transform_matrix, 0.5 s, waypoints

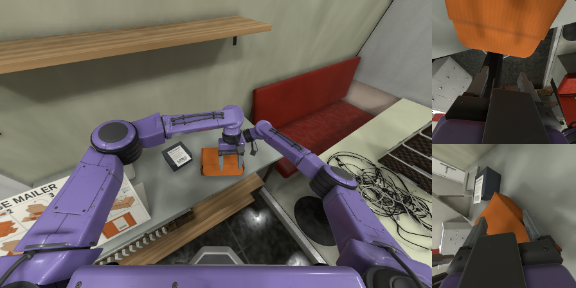R 616 -40 96, -3 85 -53, 67 -38 -64, 80. L 446 -58 169, -34 -2 -94, 5 -100 0, 66. Base. Camera 127 0 683, 65 0 -76, 0 -100 0
right matrix: 0.745 0.667 -0.026 0.616 0.371 -0.381 0.847 -0.040 0.555 -0.640 -0.531 0.096; gripper: 0.080
left matrix: 0.938 0.048 -0.343 0.446 0.044 -0.999 -0.019 -0.058 -0.344 0.003 -0.939 0.169; gripper: 0.066
base: 0.000 0.000 0.000

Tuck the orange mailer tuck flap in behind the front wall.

right matrix: 0.745 0.667 -0.026 0.617 0.371 -0.381 0.847 -0.041 0.555 -0.641 -0.531 0.096
left matrix: 0.991 0.033 -0.132 0.423 0.033 -0.999 -0.004 -0.055 -0.132 -0.001 -0.991 0.089
base: 0.000 0.000 0.001
